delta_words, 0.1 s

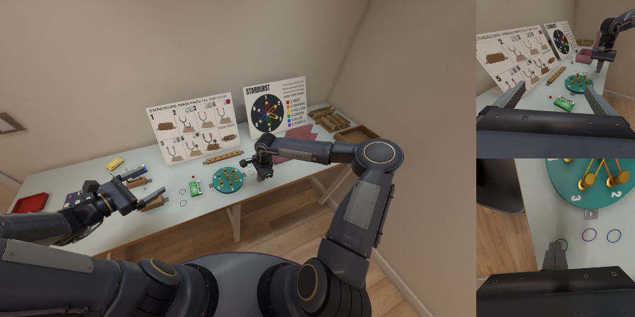R 102 634 432, 0 100 0, -37 0 93, 0. L -302 469 315, 59 24 78, 77 12 -62, 110. Base. Camera 673, 0 75 66, 100 0 0

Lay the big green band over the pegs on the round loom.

R up 3 tipaway 0 open 3 L right 0 tipaway 0 B500500500
